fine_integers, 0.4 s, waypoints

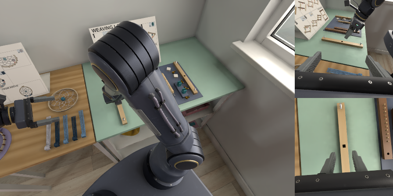R 460 -142 81, 39 -9 -92, -24 -97 0, 40. L 504 123 185, -8 -91 -41, -100 9 0, 110. Base. Head -35 56. Camera 31 -39 703, 46 -32 -83, -57 -82 0
46042,-14239,8138,30080,-3696,6342,4000,50386,12283,18548,14343,-15616,9287,11000,0,0,0,-6098,9762

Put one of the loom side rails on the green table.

48659,-14962,1590,30020,-3657,6244,4000,50400,12263,18545,14351,-15620,9278,11000,4,22,1,-6083,9763
